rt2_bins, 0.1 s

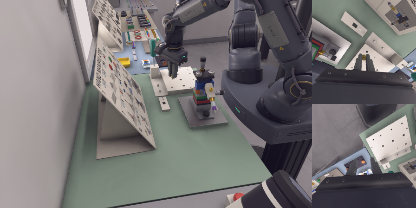R 310 -351 977, 0 0 -100, 41 91 0, 38. L 411 -100 883, 0 -12 -99, 55 -83 10, 11. Base. Camera 587 753 1323, -10 -82 -56, -99 14 -4

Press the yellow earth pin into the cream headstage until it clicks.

0 128 128 128 128 128 128 166 128 146 135 121 129 130 255 128 128 128
